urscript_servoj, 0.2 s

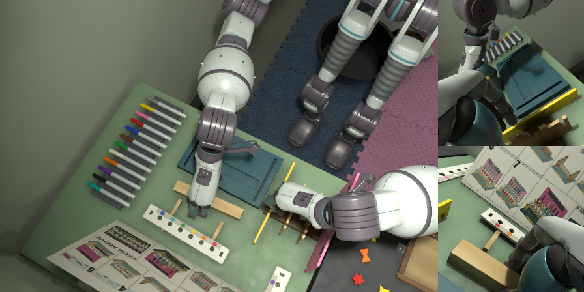R joints 34 21 -23 99 17 -70 16, 713 -151 28, 1 0 -100, 98 19 1, 24, tips 22 36 153, 29 80 154, 5 80 154. L joints 49 26 -35 100 63 -87 -41, 633 57 125, -1 8 -100, -11 99 8, 33, tips 22 -31 153, 30 -85 155, 6 -85 154. Torso joints 525. Camera 927 46 1147, -30 -22 -93, -57 82 -1
servoj([0.5885, 0.3695, -0.4089, 1.7324, 0.3018, -1.2196, 0.2706]) # right
rq_move(203) # right
set_thumb([0.022, 0.036, 0.153]) # right
set_index([0.029, 0.080, 0.154]) # right
set_middle([0.005, 0.080, 0.154]) # right
servoj([0.8537, 0.4505, -0.6109, 1.7470, 1.0985, -1.5237, -0.7240]) # left
rq_move(183) # left
set_thumb([0.022, -0.031, 0.153]) # left
set_index([0.030, -0.085, 0.155]) # left
set_middle([0.006, -0.085, 0.154]) # left
set_torso([0.525])

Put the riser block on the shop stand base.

servoj([0.5980, 0.3747, -0.4035, 1.7630, 0.3096, -1.2565, 0.2751]) # right
rq_move(235) # right
set_thumb([0.025, 0.061, 0.144]) # right
set_index([0.029, 0.062, 0.148]) # right
set_middle([0.006, 0.072, 0.151]) # right
set_index([0.030, -0.085, 0.154]) # left
set_middle([0.006, -0.085, 0.155]) # left
